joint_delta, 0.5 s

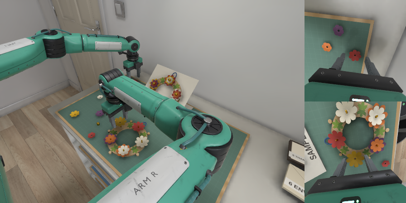R joints 84 3 -94 92 -97 85 -6, 494 119 61, 0 0 -100, -100 -9 0, 57. L joints 87 32 -100 49 96 -80 -72, 777 366 49, -1 1 -100, 100 2 -1, 64. Torso joints 609. Base. Camera 266 -315 574, 53 54 -65, 72 -70 1

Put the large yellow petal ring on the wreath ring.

R482499484493482484498499 B500500500
